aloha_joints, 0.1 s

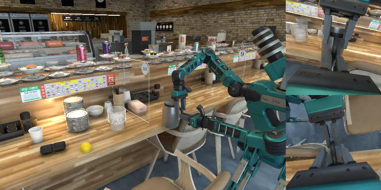R joints 13 125 -24 114 129 -70 91, 307 -429 858, -1 14 -99, 100 6 0, 45. L joints 69 -23 -99 70 -31 -9 -76, 305 -410 821, 6 -99 -9, -100 -6 0, 16. Torso joints 16. Camera 1142 335 1325, -56 -77 -32, -81 59 -1
[1.202, -0.403, -1.734, 1.218, -0.549, -0.160, -1.319, 0.17, 0.231, 2.190, -0.417, 1.996, 2.244, -1.224, 1.592, 0.48, 0.016]

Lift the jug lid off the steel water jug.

[1.202, -0.404, -1.732, 1.215, -0.551, -0.150, -1.320, 0.00, 0.255, 2.213, -0.386, 1.974, 2.278, -1.279, 1.584, 0.48, 0.016]
